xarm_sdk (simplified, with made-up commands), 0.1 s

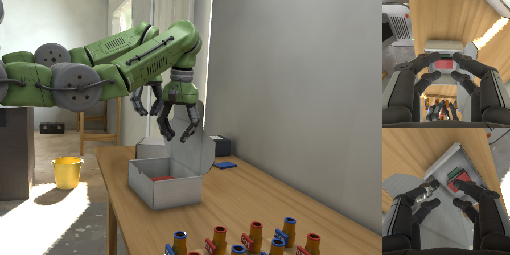R 546 -79 198, 4 10 -99, -77 63 4, 21, tips 18 -18 147, 18 19 146, -18 19 146, -18 -19 146. L 550 157 230, 0 -17 -98, 100 0 0, 18, tips 18 17 147, 18 -17 147, -18 -17 146, -18 17 147. Base. Camera 158 -860 372, 47 86 -17, 88 -47 6
right.set_servo_cartesian([546.3, -78.8, 198.2, 177.9, 6.0, -129.4])
right.set_gripper_position(143)
right.move_thumb(18.4, -18.2, 146.6)
right.move_index(18.4, 19.0, 146.3)
right.move_middle(-18.4, 19.0, 146.2)
right.move_ring(-18.4, -19.3, 146.4)
left.set_servo_cartesian([550.3, 156.7, 230.1, 179.9, 10.1, 90.0])
left.set_gripper_position(123)
left.move_thumb(18.4, 17.2, 146.6)
left.move_index(18.4, -17.2, 146.7)
left.move_middle(-18.4, -16.9, 146.3)
left.move_ring(-18.4, 16.7, 146.9)
base.move(0.0, 0.0, 0.0)

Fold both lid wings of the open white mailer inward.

right.set_servo_cartesian([547.8, -108.4, 211.4, 178.6, 7.6, -111.8])
right.set_gripper_position(98)
right.move_thumb(18.4, -15.8, 146.1)
right.move_index(18.4, 16.0, 145.8)
right.move_middle(-18.4, 16.1, 145.7)
right.move_ring(-18.4, -15.4, 145.9)
left.set_servo_cartesian([550.3, 157.0, 229.9, 179.8, 10.0, 90.2])
left.move_thumb(18.4, 17.3, 146.6)
left.move_index(18.4, -16.9, 146.8)
left.move_middle(-18.4, -17.3, 146.4)
left.move_ring(-18.4, 16.5, 146.9)
base.move(0.2, 0.1, 0.0)
